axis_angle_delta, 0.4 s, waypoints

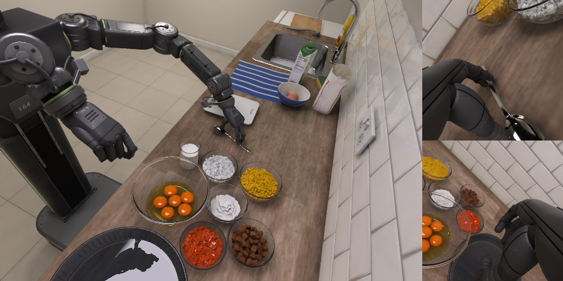R 533 -134 292, 1 1 -100, 100 5 1, 23, tips 13 15 91, 13 65 92, 5 37 62, -9 34 55, -18 33 50. L 651 307 18, 2 1 -100, -94 34 -2, 81, tips 13 11 103, 20 -89 104, 5 -89 106, -8 -34 56, -18 -33 50. Camera 798 -340 664, -22 65 -73, 90 42 10

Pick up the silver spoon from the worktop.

right position: 0.1 5.3 -2.6; rotation: 0.23 -0.10 0.97 3.3; gripper: 0.8; thumb: 0.1 1.2 -0.3; index: 0.3 -1.5 -0.5; middle: 0.0 0.0 -0.3; ring: 0.0 0.0 -0.2; little: 0.1 0.0 -0.2
left position: -5.5 -1.2 -0.3; rotation: 0.00 0.07 -1.00 17.7; thumb: 0.0 0.0 0.0; middle: 0.0 0.4 0.1; ring: 0.0 0.0 0.0; little: 0.0 0.0 0.0
